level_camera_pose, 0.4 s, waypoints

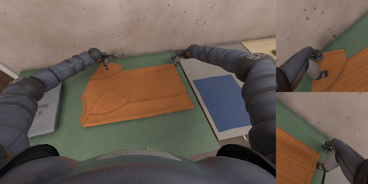R 270 623 610, 0 100 3, -18 -3 98, 45, tips 15 17 124, 21 77 125, 4 77 125, -12 77 122, -28 79 109. L -219 606 566, 0 100 3, 11 3 -99, 45, tips 15 -16 124, 21 -76 125, 4 -77 125, -12 -77 121, -28 -80 109. Base. Head 0 60. Camera 1492, 0 87 50, 100 0 0
R568656402500600503482497598045t500500500i500500500m500500500r500500500l500500500 L445651391500600503511503401045t500500500i500500500m500500500r500500500l500500500 B500500500 E500500

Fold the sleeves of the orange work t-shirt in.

R565659401500600500482500598046t500499500i499500500m499500500l500499499 L442659405500600500518500402046i500499500r500501500l500501501
